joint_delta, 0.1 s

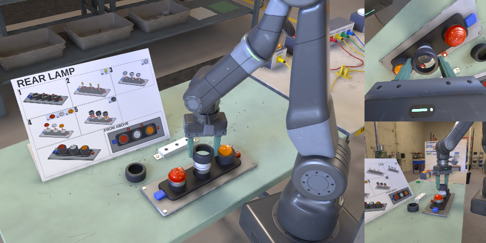R joints -44 23 119 -1 38 -120, 327 168 962, 0 0 -100, 27 96 0, 60. Torso joints 504. Base. Camera -429 561 1700, 74 -32 -60, -38 -92 2

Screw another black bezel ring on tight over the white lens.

R499510504500486502495
